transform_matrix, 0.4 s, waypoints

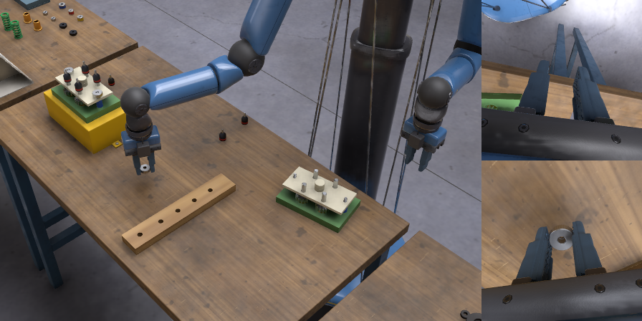R 437 -526 51, 1 0 -100, -59 81 -1, 27. L 253 169 119, 0 0 -100, 43 90 0, 30. Base. Camera 1508 114 1215, -69 -24 -68, -32 95 0
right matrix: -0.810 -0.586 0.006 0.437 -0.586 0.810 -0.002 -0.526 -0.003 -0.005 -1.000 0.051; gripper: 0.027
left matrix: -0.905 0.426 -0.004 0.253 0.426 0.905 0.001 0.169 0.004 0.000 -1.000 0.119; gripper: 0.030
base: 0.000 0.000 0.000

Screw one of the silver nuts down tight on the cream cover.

right matrix: -0.479 -0.878 0.000 0.424 -0.878 0.479 0.004 -0.372 -0.003 0.002 -1.000 0.073; gripper: 0.000
left matrix: -0.904 0.426 -0.004 0.253 0.426 0.905 0.000 0.169 0.003 -0.001 -1.000 0.119
